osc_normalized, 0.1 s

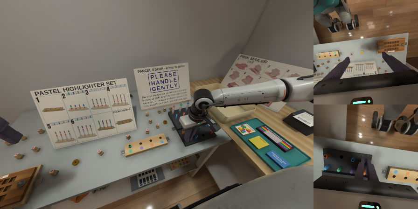R 368 -276 817, 0 0 -100, 2 100 0, 12. L 380 315 1093, 0 0 -100, 0 100 0, 128. Base. Head -19 42. Camera 149 -27 1312, 70 -24 -67, -33 -95 0

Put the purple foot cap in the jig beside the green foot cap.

[0.002, 0.005, 0.067, 0.000, 0.000, 0.000, 1.00, 0.000, 0.000, 0.000, 0.000, 0.000, 0.000, -1.00, 0.000, 0.000, 0.000, 0.000, 0.000]
